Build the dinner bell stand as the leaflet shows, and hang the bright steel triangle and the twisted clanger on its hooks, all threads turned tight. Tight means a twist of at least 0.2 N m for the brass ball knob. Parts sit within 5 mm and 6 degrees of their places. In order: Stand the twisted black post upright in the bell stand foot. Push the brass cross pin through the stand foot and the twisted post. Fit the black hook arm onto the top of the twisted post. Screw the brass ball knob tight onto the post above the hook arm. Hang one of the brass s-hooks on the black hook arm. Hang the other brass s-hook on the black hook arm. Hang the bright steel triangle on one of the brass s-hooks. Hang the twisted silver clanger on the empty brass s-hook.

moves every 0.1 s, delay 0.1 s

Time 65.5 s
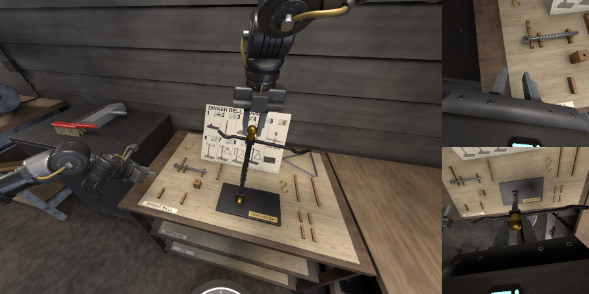C541 R522561336499600499597501475026e575485299 L423632361526580555582512444032e355576287 E500541

R500500500500558499500
R501500500500557499500e499499499
R501500500499558500500e499499499
R501500499499558500500e499498498
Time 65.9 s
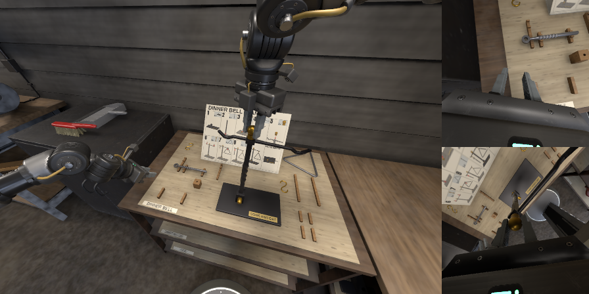C542 R522561336499600500552500414026e575485299 L423632361526580555582512444032e355576287 E500541

R501500499500558500500e500500500
R501501499500557500500e500501501
R501501499500557500500e500500500
R501501500500558500500
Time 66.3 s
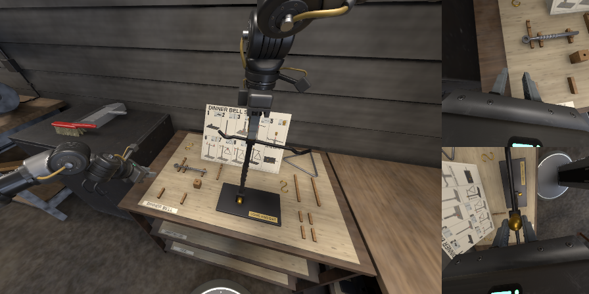C542 R522561336499600500476500403026e575484299 L423632361526580555582512444032e356576287 E500541

R501501500499556500500e499499499
R501500500499549500500
R501500500500538500500
R501500500500522500500
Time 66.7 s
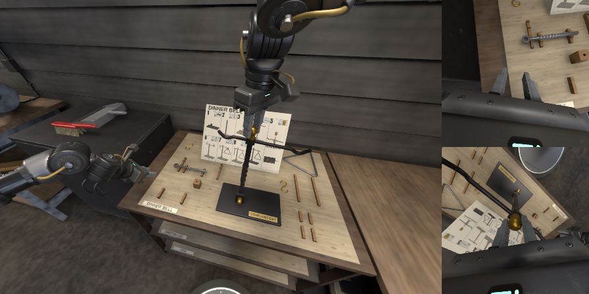C541 R522561336499600500417499445026e575484299 L423632361526580555582512444032e355576287 E500541

R501500500500510500500
hold
hold
hold
